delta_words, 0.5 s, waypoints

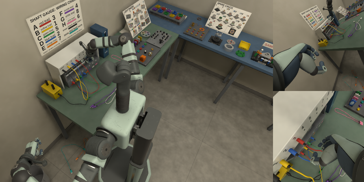R -330 1003 1045, -67 70 -26, 39 63 68, 13, tips 14 21 91, 14 58 92, 5 37 63, -8 34 55. L -439 1006 367, 12 91 39, 34 33 -88, 14, tips 14 -21 90, 14 -58 92, 5 -37 62, -8 -34 56. Base. Camera 2106, 7 79 62, 100 -8 0

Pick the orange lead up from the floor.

R right 30 near 29 tipaway 12 ccw 32 tipright 5 open 1t500499500i500500500m500500501r500500500 L left 1 tipaway 0 open 1t500500500i500500500m500500500r500500500 B500500500
